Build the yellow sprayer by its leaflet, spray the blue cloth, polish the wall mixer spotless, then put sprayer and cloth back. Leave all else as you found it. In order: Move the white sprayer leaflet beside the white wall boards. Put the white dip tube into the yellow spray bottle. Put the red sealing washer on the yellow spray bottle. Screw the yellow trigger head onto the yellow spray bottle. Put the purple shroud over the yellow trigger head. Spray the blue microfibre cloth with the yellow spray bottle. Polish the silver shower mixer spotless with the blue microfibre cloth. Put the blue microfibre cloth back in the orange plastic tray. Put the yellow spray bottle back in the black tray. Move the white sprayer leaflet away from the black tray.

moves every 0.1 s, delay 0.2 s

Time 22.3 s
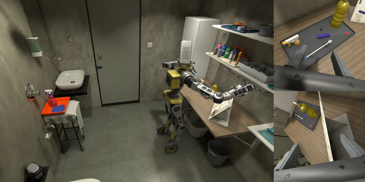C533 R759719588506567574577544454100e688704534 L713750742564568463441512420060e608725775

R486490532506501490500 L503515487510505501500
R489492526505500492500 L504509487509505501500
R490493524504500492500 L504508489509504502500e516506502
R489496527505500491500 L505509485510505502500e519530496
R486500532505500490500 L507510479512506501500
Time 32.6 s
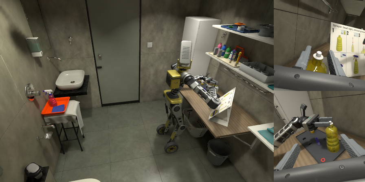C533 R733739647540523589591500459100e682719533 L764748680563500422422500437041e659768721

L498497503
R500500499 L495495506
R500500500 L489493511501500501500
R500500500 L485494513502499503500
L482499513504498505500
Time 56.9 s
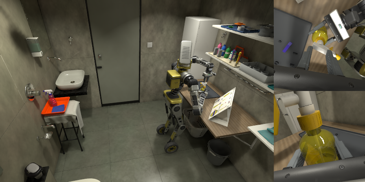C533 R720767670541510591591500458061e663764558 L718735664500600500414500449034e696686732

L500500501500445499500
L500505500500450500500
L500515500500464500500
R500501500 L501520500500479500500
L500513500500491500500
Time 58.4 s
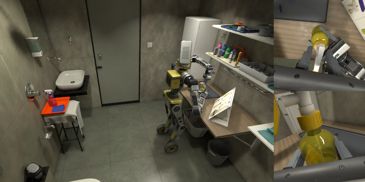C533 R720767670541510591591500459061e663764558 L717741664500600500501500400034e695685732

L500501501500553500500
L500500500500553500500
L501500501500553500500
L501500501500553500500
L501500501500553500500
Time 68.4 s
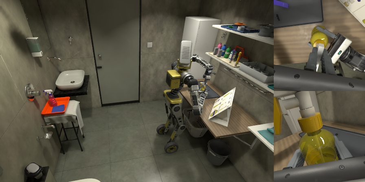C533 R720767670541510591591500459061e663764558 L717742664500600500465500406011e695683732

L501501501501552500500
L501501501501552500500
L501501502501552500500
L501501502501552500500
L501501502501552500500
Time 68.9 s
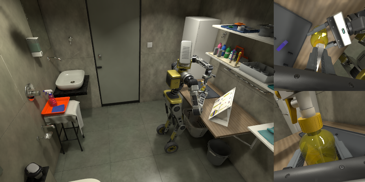C533 R720767671541510590591500458061e663764558 L717742663500600499403500475011e696686733

L501501502501552500500
L501501502501550499500
L501501502501537499500
L502501501501524500500
L502501501501517500500
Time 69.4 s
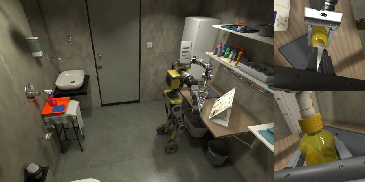C533 R720767671541511590591500458061e662764558 L717742664500600499422500562011e696690733

L502501501501516499500
L501501501501516499500
L502501501501516499500
L502501501501517499500
L502501501500517499500
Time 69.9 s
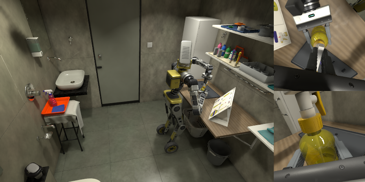C533 R721767671542510590591501458061e662764559 L717742664499600499445500583011e696691733

L502501501500514499500
L502501501501510499500
R500500500500500500500 L500500500500498500500
hold
hold
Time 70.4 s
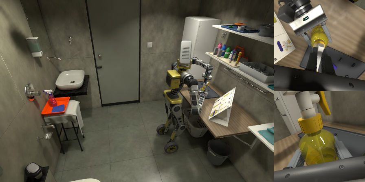C533 R721767671543510590590501456060e660765560 L717742663499600499462500593011e697692733

hold
hold
L501500500500499500529
hold
hold
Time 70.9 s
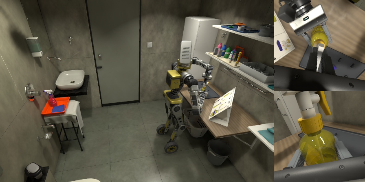C533 R721767671542510590590501457060e661765559 L717742664499600499459500591011e697692733

hold
L500497499
L500486500
L500478500501500499500
L500484500
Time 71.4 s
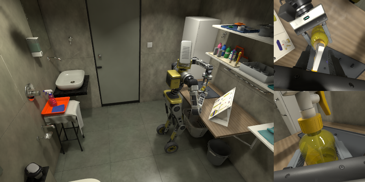C533 R721767671543510590590501457060e660765559 L717741663499600499459500591040e696690733

hold
hold
hold
hold
L501500506500498500500
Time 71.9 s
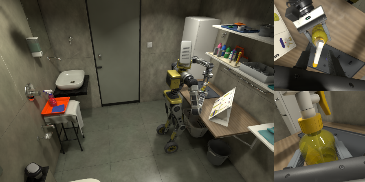C533 R721767671543510590590501457060e660765559 L717735663500600500459500591040e696688732

L502500514500495500500
L504499526500491500500
L506499535500487500500
L509503540500485500500
L513509541500483500500
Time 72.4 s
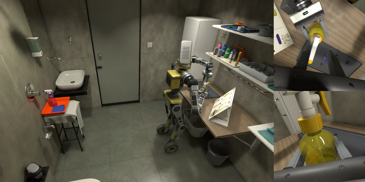C533 R721767671543510590590500457060e660765559 L719735671500600500450500587040e693688740

L517518537500482500500
L520526532500482500500
L523533528500482500500
L524536526500482500500
L524537525500482500500
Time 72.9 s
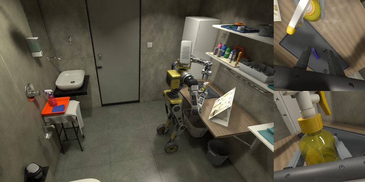C533 R721767671543510590590500457060e660765559 L727744691500600500425500566040e687695751

L525537525500482500500
L525538526501482499500
L524538525501482499500
L523538523500483499500
L521538521500485500500
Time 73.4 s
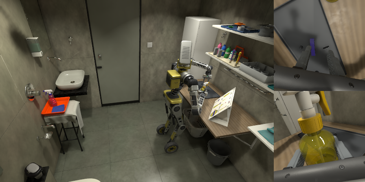C533 R721767671543510590590500457060e660765559 L740764705500600500407500538040e687705752

L515538516500489500500
L510535509500493499500
L505527504
L502518501500499499500e501505497
L500508500
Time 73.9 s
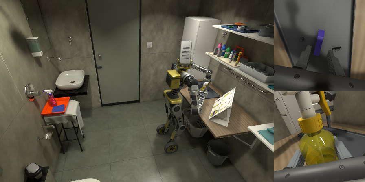C533 R721767671543510590590500457060e660765559 L748782713500600500402500518040e688713749

hold
L500500500
hold
L500501500500500500491
L500505499
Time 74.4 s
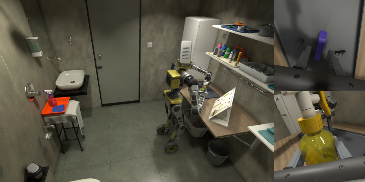C533 R721767671543510590590500457060e660765559 L749787713500600500401500517040e688714749

L500510499
L499516499
L499518500
L500515500
L500510500
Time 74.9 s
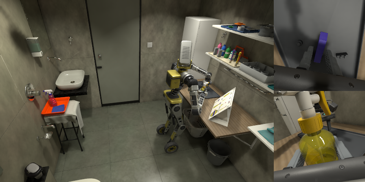C533 R721767671543510590590500457060e660765559 L749791713500600500401500517031e688716748

hold
L500501500
hold
hold
L500500500500500500469
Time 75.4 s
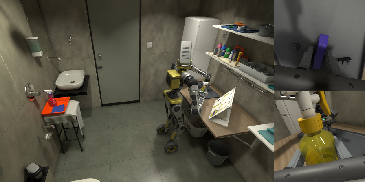C533 R721767671543510590590500457060e660765559 L749796713500600500401500517031e688719747

hold
hold
hold
L500498500
L500494500
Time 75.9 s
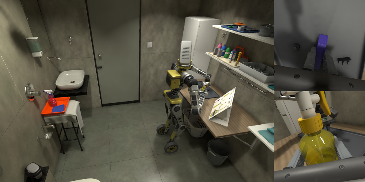C533 R721767671543510590590500457060e660765559 L748796713500600500401500517018e688719747

L499486499
L497478497500502500500
L493470492500506501500
L488464487500510501500
L483461483500513500500
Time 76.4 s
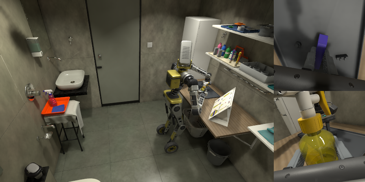C533 R721767671543510590590500457060e660765559 L748789712501600500402501519018e688714749

L480460480500515500500
L479460479500516501500
L479459478500516501500
L479459478500516501500
L479459478500517501500
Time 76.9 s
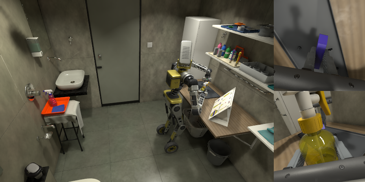C533 R721767671543510590590500457060e660765559 L738767702500600500410500544018e686704752

L479459478500517500500
L479459478500516500500
L479461477500516501500
L480465475500516501500e505480489
L483472471500516500500e508481483
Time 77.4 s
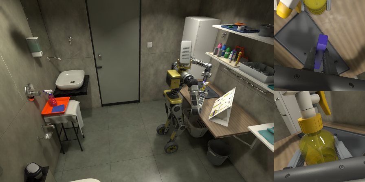C533 R721767671543510590590500457060e660765559 L727745690501600500427500569018e688694750

L486482464500516500500
L489491461500516501500
L492498460500514501500
L495501466500511500500
L496502476499507500500
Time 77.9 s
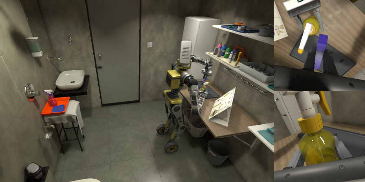C533 R721767671543510590590500457060e660765559 L719734672500600500451500587018e694688737

L498501487499504500500
hold
L500500499
hold
hold
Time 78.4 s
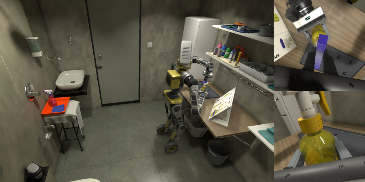C533 R721767671543510590590500457060e660765559 L717735663500600500460500591018e696688732

L499501500
L499503500
L499506500
L498508499
L499507499
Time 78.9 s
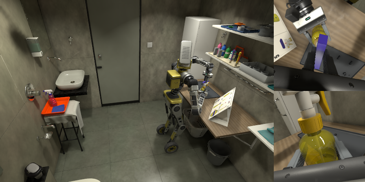C533 R721767671543510590590500457060e660765559 L717735663500600500459500591018e696688732

L500504500
L500502500
hold
hold
hold
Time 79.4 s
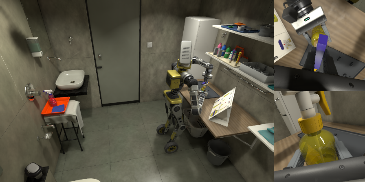C533 R721767671543510590590500457060e660765559 L717738663500600500459500591018e696690732

L500501500
L501503500
L501505500
L501506500
L500506500
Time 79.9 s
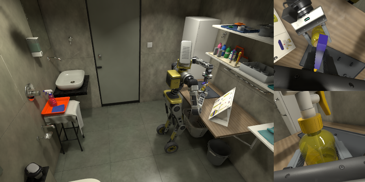C533 R721767671543510590590500457060e660765559 L717739663500600500459500591018e697690732

L500506501
L500509501
L501511501
L501513501
L501516501
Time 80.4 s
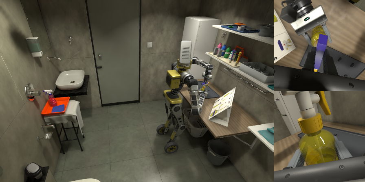C533 R721767671543510590590500457060e661765559 L717740663500600499459501591018e697691732

L500517500
R501500500500500500500 L501501500500500500500
hold
L500501500
hold
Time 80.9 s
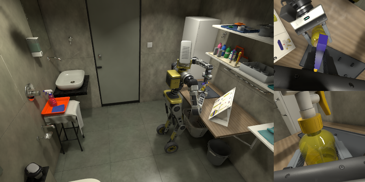C533 R721767671543510590590500457060e661765559 L717740663500600500459501591018e697691733

hold
hold
L499499500
L499497500
hold
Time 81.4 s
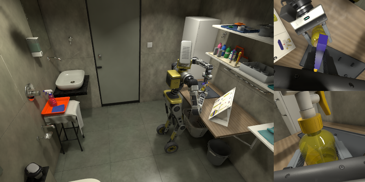C533 R721767671543510590590500457060e661765559 L717740663500600499459501591018e696691733

hold
hold
L500500500
hold
hold
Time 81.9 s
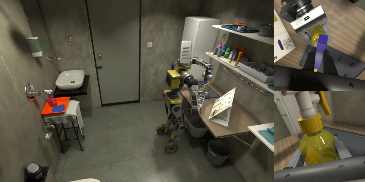C533 R721767671543509590590500457060e661765559 L717740663500600500459501591018e696691733

hold
L500500500
hold
hold
hold
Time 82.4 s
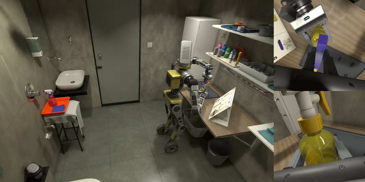C533 R721767671543510590590500457060e661765559 L717740663500600499459501591018e696691733

L500500500500500500540
L500500500500500500540
L500500500500500500540
L500500500500500500532
hold
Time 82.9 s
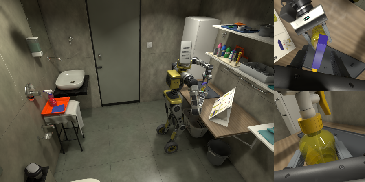C533 R721767670543510590590500457060e661765559 L717740663500600499459501591058e697691733

hold
L500497500
L499486500
L499477500500496500500
L500483500500478500500
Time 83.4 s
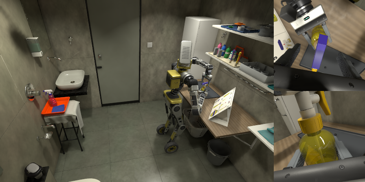C533 R721767671543510590590500457060e661765559 L717740663500600499459501591090e696691732

L500494500500460501500
L500500500500452501500
L500500500500451500500
L500500500500451500500
L500500500500450500500
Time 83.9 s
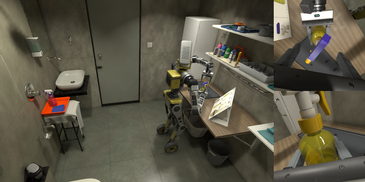C533 R721767671543510590590500457060e661765559 L717734663500600500416500554090e696685732

L500500500500450500500e497489500
L500500500499451500500
L500500500499451500500
L500500501500455500500
L499499506500473500500
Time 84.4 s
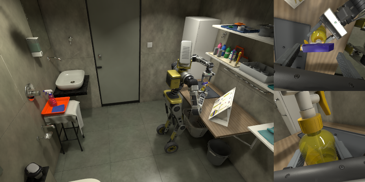C533 R721767671543510590590500457060e661765559 L717734663500600499406500467090e694681732

R500499500 L498498512499490499500
R500496500 L499498521497497497500
R501490500 L501498526495497495500
R502479499 L505498528493495493500
R503470497501499499500 L508499527491492491500
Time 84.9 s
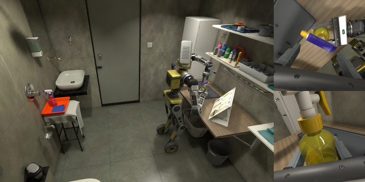C533 R721767670543510590590500457060e660765559 L717733670504600496423500436090e690680742

R506462491503499499500 L510500526489491489500
R509457486504498499500 L511499525489491488500
R510453483504497498500 L511499525489491488500
R511452481505497497500e526473476 L511499525489491489500
R511451480505497497500e525468474 L511499525489491489500
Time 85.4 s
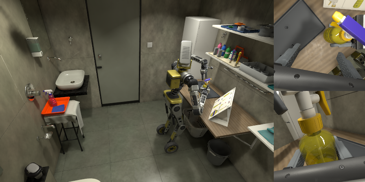C533 R724751667542507591591501458060e664762556 L721732683521596482433501426090e679685758

R511452480505498498500e524463474 L511498525489491488500
R511452480505498498500e522457474 L511498525489491488500
R511453480505497498500e519452474 L511498526489491489500
R511456481505498498500e511460480 L511497526488491489500
R510461484504498498500e505477490 L511497526489491488500
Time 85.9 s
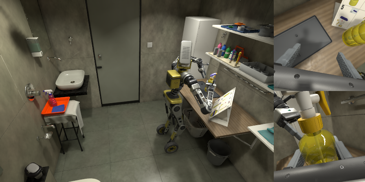C533 R730723655536497593593501464060e679738540 L728732697547582468447497415090e658694774

R507471488503498498500e501493497 L509498525490492489500
R504482492502499499500e499500499 L508499522491493491500
R502492497502500500500e499502500 L506498516493495493500
L504499509496497495500
R500500500 L502500504
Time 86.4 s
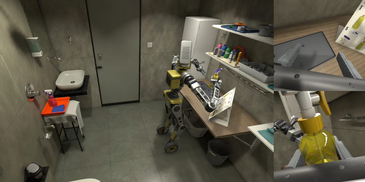C533 R734707649533491594594500467060e680733537 L733730710567564462459489409090e642700780

hold
L500499500500499500500
hold
L499500500500500500500
hold
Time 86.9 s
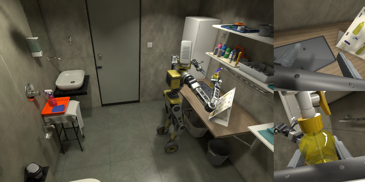C533 R734707649533490594594501467060e680733537 L733730712569561462461488409090e641700780

hold
hold
hold
hold
hold
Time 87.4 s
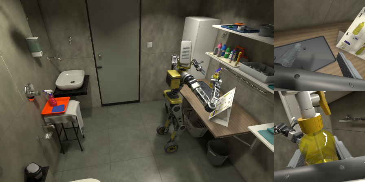C533 R734707649533490594594501467060e680733537 L733730712569561462461488409090e641700780

hold
B497500498
B493500494
B488500490
B484500487
